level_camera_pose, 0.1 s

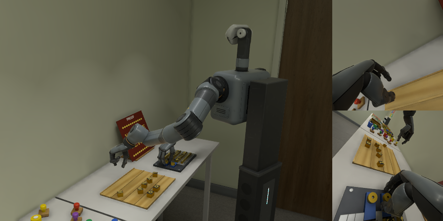R 19 774 1655, -1 100 -1, -83 -1 -56, 27, tips 17 25 123, 25 68 125, 6 68 124, -13 40 66. L -228 679 1401, -3 100 2, 98 4 -22, 16, tips 16 -24 123, 25 -68 125, 6 -44 75, -13 -40 66. Base. Camera 1613, 1 27 96, 100 -2 0
R505693664499600499417499444027t500500500i500500500m500500500r500500500 L443670600497600502598504478016t500500500i500500500m500500500r500500500 B500500500

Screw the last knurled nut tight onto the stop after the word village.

R504693664500600498450498414018t500505500i500496500m500495500
